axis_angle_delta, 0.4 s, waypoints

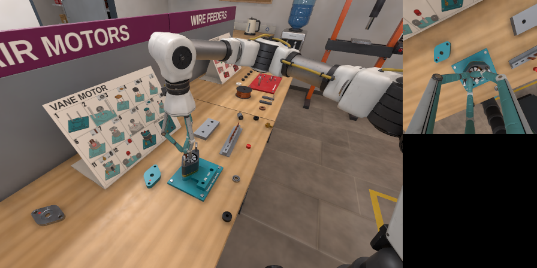R 533 -275 972, -5 -2 -100, -99 -16 5, 0, tips 0 -5 199, 6 4 199, -6 4 199. Base. Camera 463 168 1377, 3 -79 -61, -100 -6 4

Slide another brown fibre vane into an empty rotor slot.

position: 0.0 -0.1 -0.5; gripper: 0.0; thumb: 0.0 0.3 -0.1; index: -0.6 -0.4 -0.3; middle: 0.6 -0.4 -0.3
base: 0.0 0.0 0.0
